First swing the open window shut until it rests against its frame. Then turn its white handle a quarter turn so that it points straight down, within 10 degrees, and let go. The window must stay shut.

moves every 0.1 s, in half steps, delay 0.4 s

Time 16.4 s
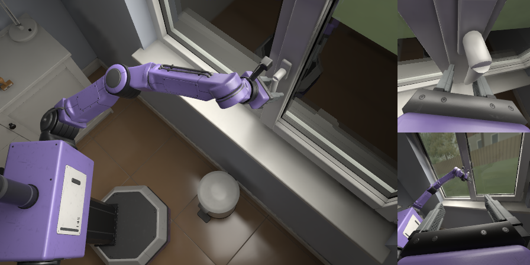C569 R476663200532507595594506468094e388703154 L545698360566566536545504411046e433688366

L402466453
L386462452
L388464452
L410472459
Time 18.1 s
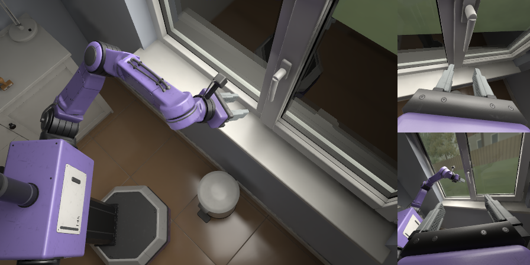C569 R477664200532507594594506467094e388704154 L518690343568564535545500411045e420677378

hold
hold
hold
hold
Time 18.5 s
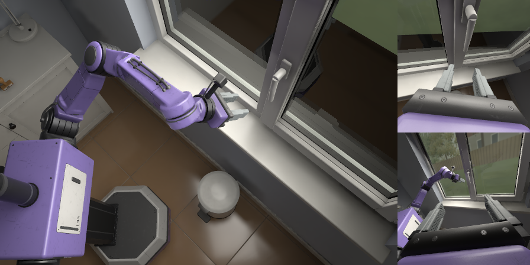C569 R477664200532507594594506467094e388704154 L518690343568564535545500411045e420677378

hold
hold
hold
hold
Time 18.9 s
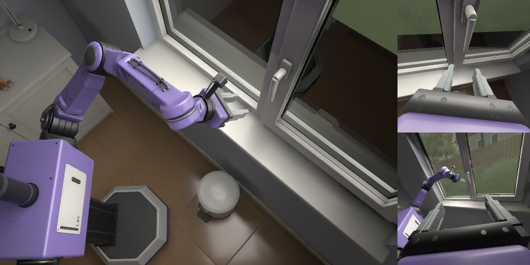C569 R477664200532507594594506467094e388704154 L518690343568564535545500411045e420677378

done
